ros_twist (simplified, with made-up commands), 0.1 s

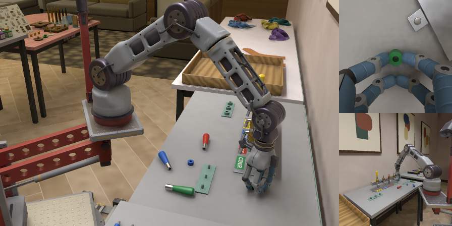R 677 -534 17, 0 -1 -100, 93 36 0, 16, tips 18 -15 146, 18 16 146, -18 7 142, -18 -6 143. Base. Camera 130 -1254 700, 29 85 -45, 95 -31 2

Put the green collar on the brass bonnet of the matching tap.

twist: {linear: {x: 0.000, y: 0.000, z: 0.000}, angular: {x: 0.00, y: 0.00, z: 0.00}}
gripper: {position: 0.001}
thumb: {thumb_x: 0.000, thumb_y: 0.000, thumb_z: 0.000}
index: {index_x: 0.000, index_y: 0.000, index_z: 0.000}
middle: {middle_x: 0.000, middle_y: 0.000, middle_z: 0.000}
ring: {ring_x: 0.000, ring_y: 0.000, ring_z: 0.000}
cmd_vel: {linear: {x: 0.000, y: 0.000}, angular: {z: 0.00}}
